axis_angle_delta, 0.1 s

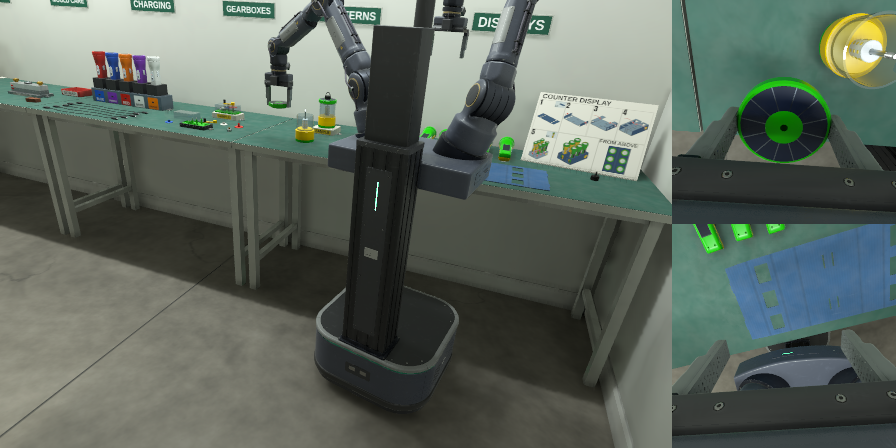R 373 55 1184, 0 0 -100, 0 -100 0, 110. L 187 685 942, 0 0 -100, 17 -99 0, 85. Base. Camera -1269 -478 1266, 78 45 -43, 52 -85 5

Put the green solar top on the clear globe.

right position: 0.0 0.0 0.0; rotation: 0.56 -0.83 0.07 0.1
left position: 3.4 -3.3 1.5; rotation: -0.98 -0.03 -0.18 0.2; gripper: 7.4
base: 0.0 0.0 0.0
